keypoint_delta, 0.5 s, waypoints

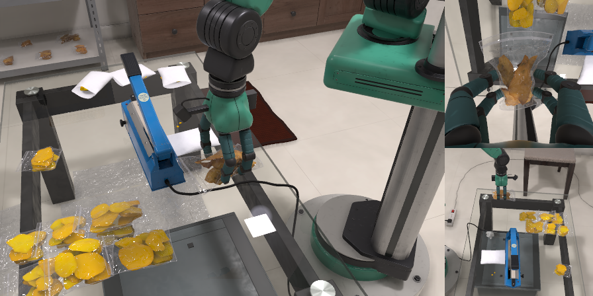R 0 494 587, -3 100 -1, -42 -1 91, 56, tips 18 -40 146, 18 32 146, -18 31 147, -18 -32 147. Camera 692, -1 62 78, 100 1 0

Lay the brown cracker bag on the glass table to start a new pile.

R566584450499499503503500495t500501500i500499500m500498500r500503499
